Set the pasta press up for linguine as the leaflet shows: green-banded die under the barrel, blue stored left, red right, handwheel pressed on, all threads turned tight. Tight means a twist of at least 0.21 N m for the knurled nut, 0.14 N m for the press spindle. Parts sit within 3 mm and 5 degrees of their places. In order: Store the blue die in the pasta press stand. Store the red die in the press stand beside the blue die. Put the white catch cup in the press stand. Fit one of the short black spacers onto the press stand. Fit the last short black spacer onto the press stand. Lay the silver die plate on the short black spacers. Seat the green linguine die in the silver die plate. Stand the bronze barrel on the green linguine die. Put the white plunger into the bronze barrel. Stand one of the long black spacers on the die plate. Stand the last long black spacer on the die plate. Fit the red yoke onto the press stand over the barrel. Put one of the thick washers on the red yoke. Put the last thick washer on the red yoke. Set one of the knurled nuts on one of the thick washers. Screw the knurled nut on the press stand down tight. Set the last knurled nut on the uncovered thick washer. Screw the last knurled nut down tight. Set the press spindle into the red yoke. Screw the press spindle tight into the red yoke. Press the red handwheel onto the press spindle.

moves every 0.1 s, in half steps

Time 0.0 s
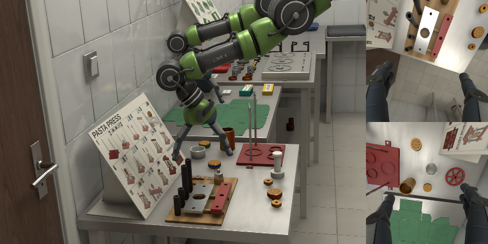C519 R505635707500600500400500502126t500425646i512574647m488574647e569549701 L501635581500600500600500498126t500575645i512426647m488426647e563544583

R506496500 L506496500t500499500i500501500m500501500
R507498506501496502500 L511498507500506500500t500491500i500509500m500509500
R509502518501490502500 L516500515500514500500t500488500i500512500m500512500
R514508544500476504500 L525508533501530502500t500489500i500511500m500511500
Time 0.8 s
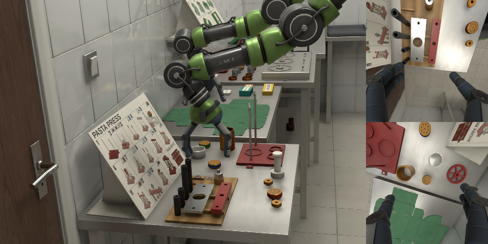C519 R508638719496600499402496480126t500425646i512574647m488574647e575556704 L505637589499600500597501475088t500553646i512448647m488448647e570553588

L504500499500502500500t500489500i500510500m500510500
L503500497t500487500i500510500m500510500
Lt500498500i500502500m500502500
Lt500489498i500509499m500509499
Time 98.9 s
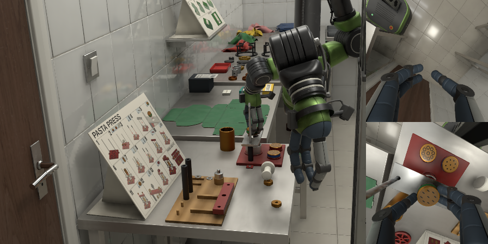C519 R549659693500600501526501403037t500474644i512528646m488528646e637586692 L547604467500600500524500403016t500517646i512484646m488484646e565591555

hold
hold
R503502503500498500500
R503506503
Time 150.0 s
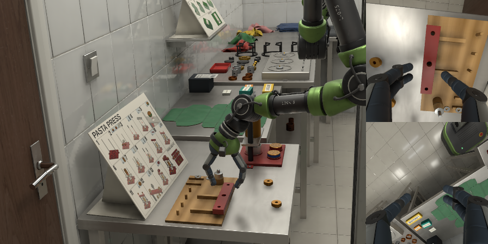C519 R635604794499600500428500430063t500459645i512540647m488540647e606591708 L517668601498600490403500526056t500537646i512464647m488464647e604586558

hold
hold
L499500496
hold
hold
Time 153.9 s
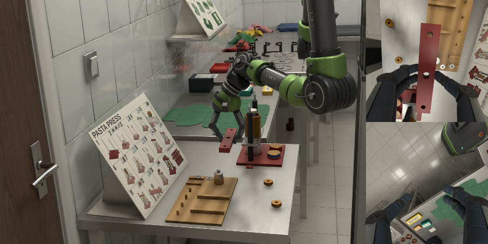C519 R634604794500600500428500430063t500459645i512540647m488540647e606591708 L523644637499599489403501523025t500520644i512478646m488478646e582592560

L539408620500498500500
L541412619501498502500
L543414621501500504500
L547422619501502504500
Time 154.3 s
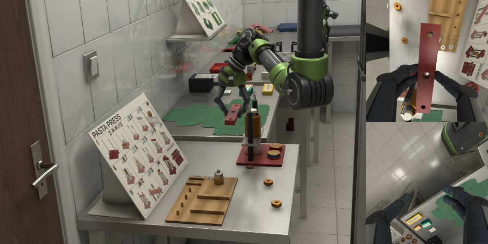C519 R634604794500600500428500430063t500459645i512540647m488540647e606591708 L530630658497599489403500522025t500520644i512478646m488478646e573594577

L551430618501504504500
L556448616501506502500
L562468613
L569488609502504499500
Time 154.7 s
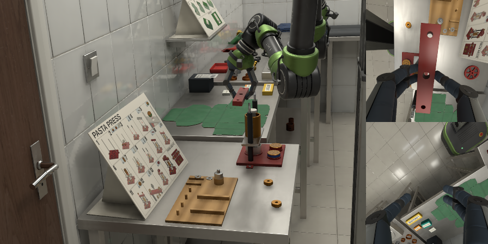C519 R634604794500600500428500430063t500459645i512540647m488540647e606591708 L539622678495599489403498525025t500520644i512478646m488478646e570592595

L570502600501502497500
L561510582
L545510558
L528508534501500497500
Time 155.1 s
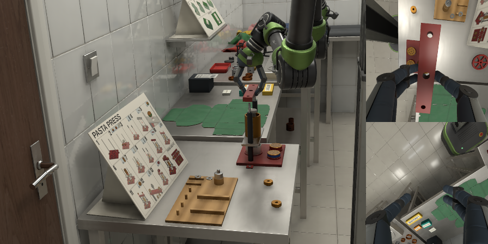C519 R635605794500600500428500430063t500459645i512540647m488540647e606591708 L549624692496599489403499526025t500520644i512478646m488478646e571589608

hold
hold
hold
hold
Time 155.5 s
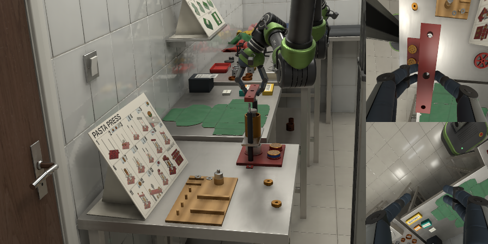C519 R634604794500600500428500430063t500459645i512540647m488540647e606591708 L550625693497599489403500526025t500520644i512478646m488478646e571588610

hold
hold
hold
L503494497
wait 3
L500496496499500498500
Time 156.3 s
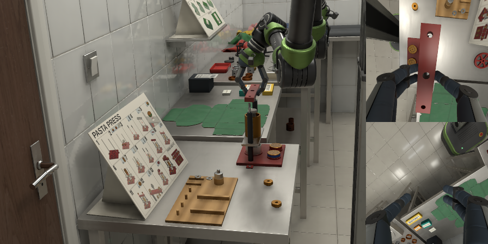C519 R634604794500600500428500430063t500459645i512540647m488540647e606591708 L550625693497599489403500526025t500520644i512478646m488478646e571588610

L499500496499500496500
L499506496499500496500
L499510498
L501512497
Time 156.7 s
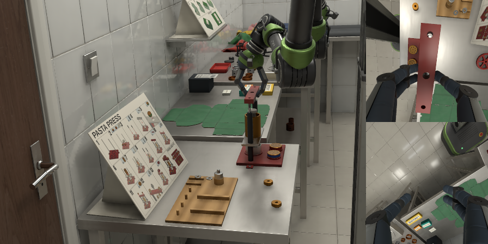C519 R634604794500600500428500430063t500459645i512540647m488540647e606591708 L550627693499599489403502526025t500520644i512478646m488478646e571588610

L501512497
L501508497
hold
hold
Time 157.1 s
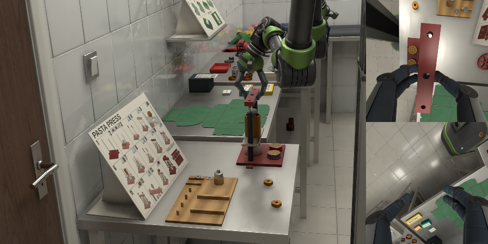C519 R634604794500600500428500430063t500459645i512540647m488540647e606591708 L550629693499599489403502526025t500520644i512478646m488478646e571588609

Lt500469484i500530487m500530487
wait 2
L503502497
L503510497
L501520497
L501526497
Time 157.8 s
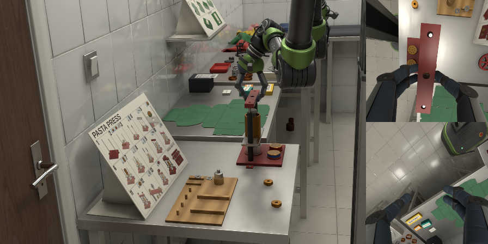C519 R634604794500600500428500430063t500459645i512540647m488540647e606591708 L550631693499599489403502526025t500520644i512478646m488478646e571589609

L501524497
L501518497
L501508497
hold
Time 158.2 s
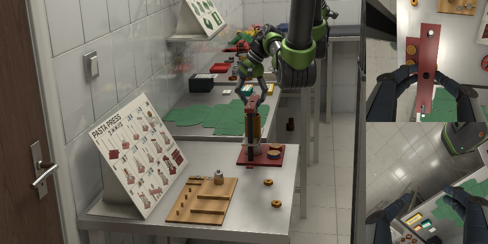C519 R634604794500600500428500430063t500459645i512540647m488540647e606591708 L550635693499599488403502526025t500520644i512478646m488478646e571589609

hold
hold
L501500497t500473487i500525489m500525489
Lt500482494i500520494m500520494
Lt500506505i500498502m500498502
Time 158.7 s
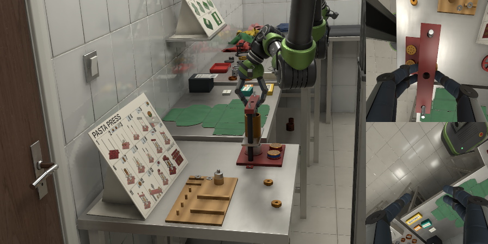C519 R634604794500600500428500430063t500459645i512540647m488540647e606591708 L550635693499599489403502526026t500521644i512478646m488478646e571589608

Lt500537506i500472505m500472505
Lt500552500i500453501m500453501
Lt500541498i500455498m500455498
Lt500523495i500471495m500471495
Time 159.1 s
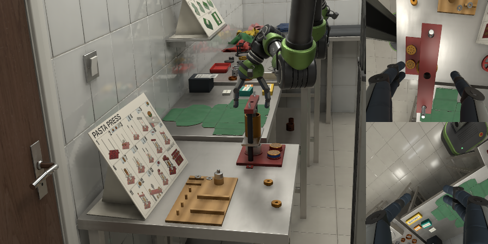C519 R635604794500600500428500430063t500459645i512540647m488540647e606591708 L550635693499599489403502526108t500565649i512440650m488440650e571589609

Lt500510496i500486496m500486496
Lt500506498
L501496497t500499499i500503499m500503499
L501484497t500488500i500512500m500512500
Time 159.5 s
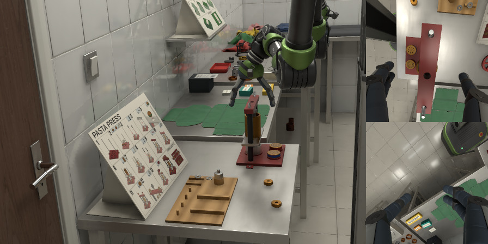C519 R635604794500600500428500430063t500459645i512540647m488540647e606591708 L550635693499599489403502526126t500574646i512428647m488428647e571589609

L501470497t500488500i500512500
L500462496t500489500i500511500m500511500
L501462491500498500500t500489500i500511500m500511500
L495482470503494501500t500489500i500511500m500511500
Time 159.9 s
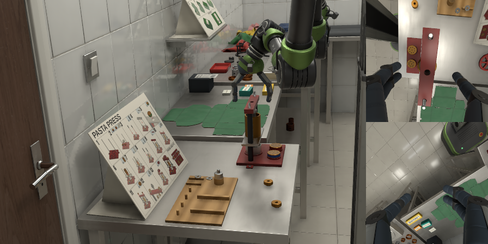C519 R635604794500600500428500430063t500459645i512540647m488540647e606591708 L550630692499599489403502526100t500559646i512443647m488443647e571589609

L490506444503488501500t500489500i500511500m500511500
L483536410506480504500t500489499i500511498m500511498
L477554387507474506500t500489494i500512493m500511493
L466566370507466508500t500489490i500512488m500512488
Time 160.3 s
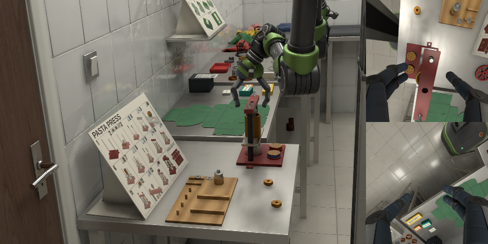C519 R634604794500600500428500430063t500459645i512540647m488540647e606591708 L547634680498600491401500516071t500545645i512457645m488457645e571592597

L454568366507460508500t500487485i500512486m500512486
L442568374507452506500t500488488i500511490m500511490
L431566389504446505500t500489493i500511495m500511495
L418574411504436500500t500499500i500500499m500500499
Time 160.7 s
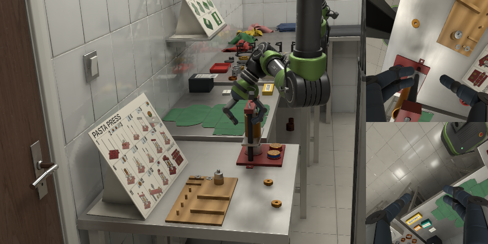C519 R635604794500600500428500430063t500459645i512540647m488540647e606591708 L538646659497600495401496489042t500530630i512471631m488471631e572594579

L405584429506428498500t500489495i500508497m500509497
L394596446507420495500t500496498i500503499m500503499
L390600458507414497500t500487493i500510496m500510496
L399596465506418498500t500501502i500501501m500501501
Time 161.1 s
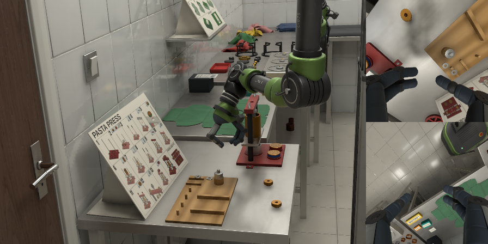C519 R635604794499600500428500430063t500459645i512540647m488540647e606591708 L521661649501600498415500447029t500523627i512477630m488477630e571594582

L412586471505426502500t500494499i500504499m500505499
L436564477501446504500t500505503i500497502m500497502
L458542484500462504500
L479522491m500497501
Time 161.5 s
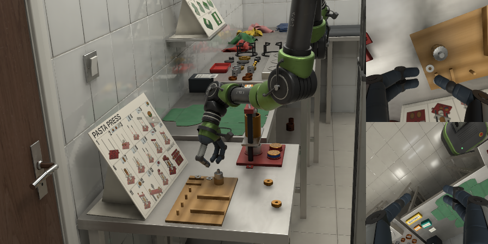C519 R634604794500600500428500430063t500459645i512540647m488540647e606591708 L508674645501600500440500420028t500523629i512478630m488478630e564593590

Lt500502501
L499502496
hold
hold
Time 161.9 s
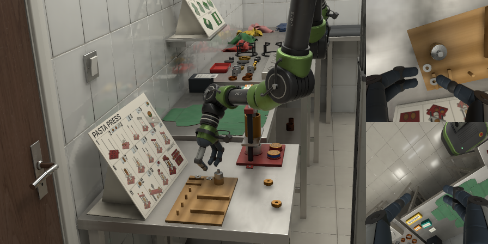C519 R635604794500600500428500430063t500459645i512540647m488540647e606591708 L507675645500600500443500418031t500525629i512477631m488477630e563592591

L499506496502488499500t500498499i500501499m500501499
L498516494502476499500t500492496i500506498m500506498
L497532493500468500500t500497498i500502499m500502499
L497542493500466500500t500492496i500507498m500507498
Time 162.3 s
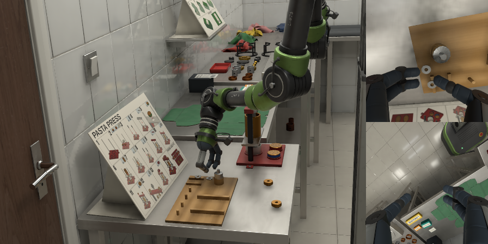C519 R634604794500600500428500430063t500459645i512540647m488540647e606591708 L507679644500600500454500411023t500520627i512480629m488480629e562592593

L498544494500476500500t500503502i500499501m500498501
L499540496t500503503
L501526497
Li500498501
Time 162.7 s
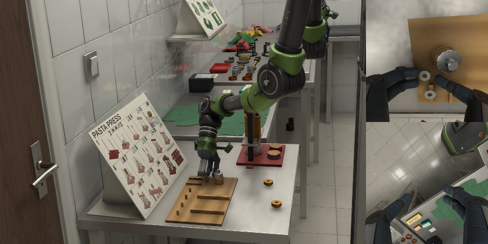C519 R634604794500600500428500430063t500459645i512540647m488540647e606591708 L506685644500600500461500408026t500522629i512479630m488479630e558591597

hold
hold
hold
Lt500496500i500504500m500504500
Li500505500
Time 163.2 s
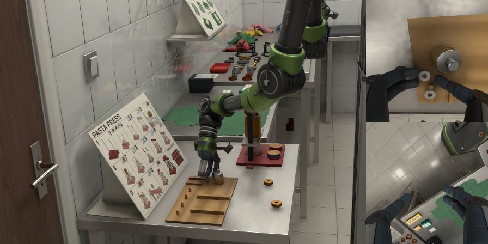C519 R634604794500600500428500430063t500459645i512540647m488540647e606591708 L506685644500600500461500408024t500521629i512480631m488480630e558591597

Lt500496500m500504500
Lt500496500i500505500m500504500
Lt500496501i500505500m500504501
Lt500496501i500505500m500504501
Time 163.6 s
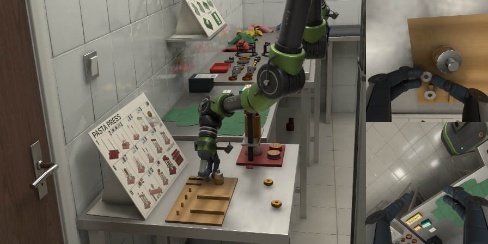C519 R634604794500600500428500430063t500459645i512540647m488540647e606591708 L506685644500600500461500408014t500516629i512486631m488484631e558591597

Lt500496501i500505500m500505500
Lt500495500i500505500m500505500
Lt500499500i500501500m500501500
Lt500498499i500502499m500502499
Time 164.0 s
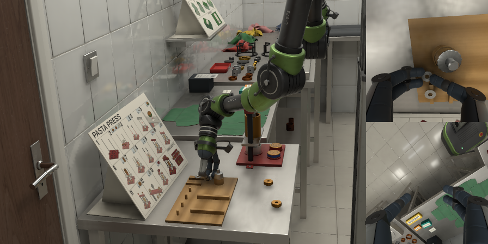C519 R635604794500600500428500430063t500459645i512540647m488540647e606591708 L506685644500600500461500408009t500513629i512488632m488486632e558591597

Lt500498498i500503498m500503498
hold
Lt500497499m500504498
hold
Li500503498
hold
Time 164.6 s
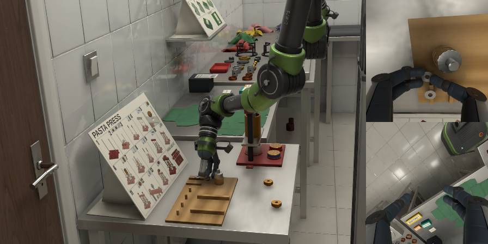C519 R635604794500600500428500430063t500459645i512540647m488540647e606591708 L506685644500600500461500408009t500513629i512488631m488486631e558591597

hold
L501496497
L501488497
L501480497
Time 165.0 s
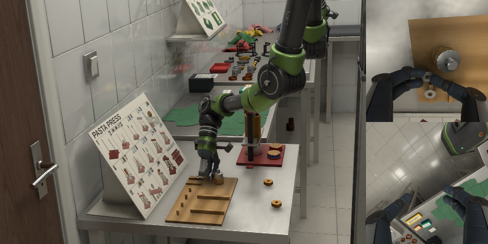C519 R634604794500600500428500430063t500459645i512540647m488540647e606591708 L506684644500600500461500408009t500514629i512489630m488487631e559591597

L503470501502502499500
L510456509502512499500
L520440520504526499500
L533420537507548497500
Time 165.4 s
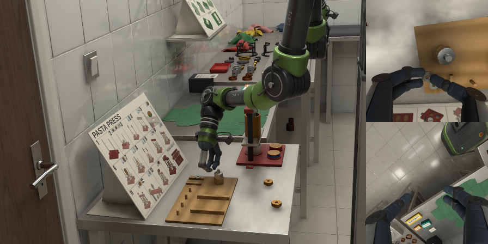C519 R634604794500600500428500430063t500459645i512540647m488540647e606591708 L508676646501600501453502412009t500514630i512489630m488487631e561592594

L544402550509566495500
L554390559508580493500
L557382562506590493500
L559376559504592494500t500496498i500501500
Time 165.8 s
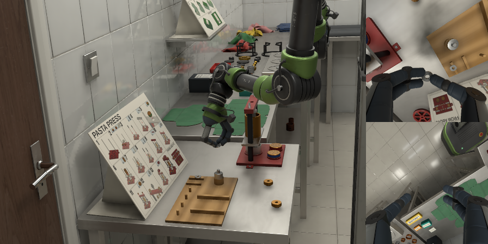C519 R635604794500600500428500430063t500459645i512540647m488540647e606591708 L517657656506600504418507443009t500514630i512489630m488487631e567593588

L558372553503592497500
L565374548501586497500
L574380545501580497500
L580398543500568500500
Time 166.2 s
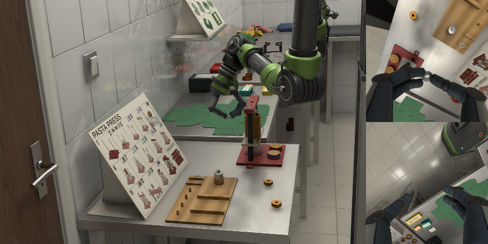C519 R634604794500600500428500430063t500459645i512540647m488540647e606591708 L528636665509600501401509489009t500513630i512489630m488486631e569593586

L582420542501560502500
L580448543501550508500
L577470540502544510500
L563490532502532512500
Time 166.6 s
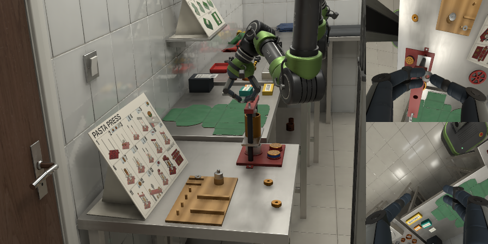C519 R635604794500600500428500430063t500459645i512540647m488540647e606591708 L541628672504600499402504519009t500513630i512489630m488486631e570593587

L545500524504522509500
L526504512502512506500
hold
hold
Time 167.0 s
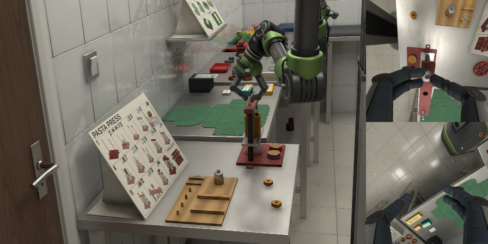C519 R635604794500600500428500430063t500459645i512540647m488540647e606591708 L545628675500600500403500526009t500513630i512489630m488486631e571593587

hold
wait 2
L499502498
L499506498
L499510496501498502500
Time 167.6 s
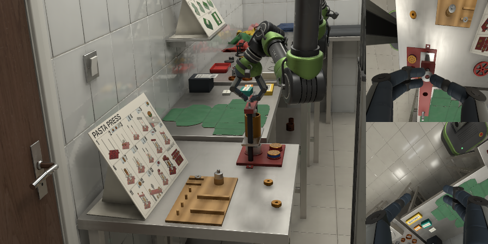C519 R635604794500600500428500430063t500459645i512540647m488540647e606591708 L545629675500600500403500526009t500513630i512489630m488486631e571593587

L499512496
L499512498
L501512497
hold
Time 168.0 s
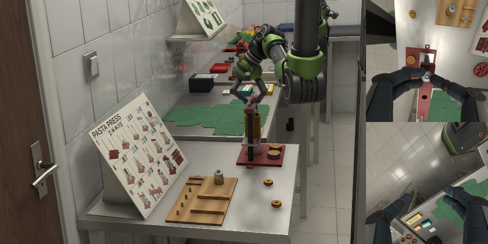C519 R635604794500600500428500430063t500459645i512540647m488540647e606591708 L545631675499600500403499525009t500513630i512489631m488486631e571593586

L501504497
Lt500495497i500501501
hold
hold
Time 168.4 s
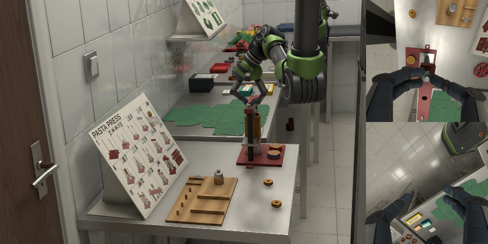C519 R635604794500600500428500430063t500459645i512540647m488540647e606591708 L545631675499600500403499525009t500513629i512488632m488486632e571593586

L501506497
L501512497
L501516497
L501516497
